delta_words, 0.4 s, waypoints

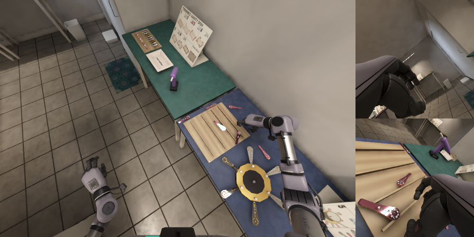R 426 719 257, 1 100 0, -80 1 60, 26, tips 16 19 108, 23 75 110, 5 44 74, -11 40 66, -27 37 59. L -400 643 42, -44 64 63, 37 77 -53, 34, tips 15 -22 125, 23 -72 125, 5 -72 125, -11 -40 66, -27 -38 59. Base. Head 0 66. Camera 786, 0 91 41, 100 0 0

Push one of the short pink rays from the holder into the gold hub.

R left 1 down 5 near 2 tipaway 0 close 3t500501500i500498500m500500500r500500499l500501500 L right 0 open 1t500501500i500500500r500500500l500500499 B500500500
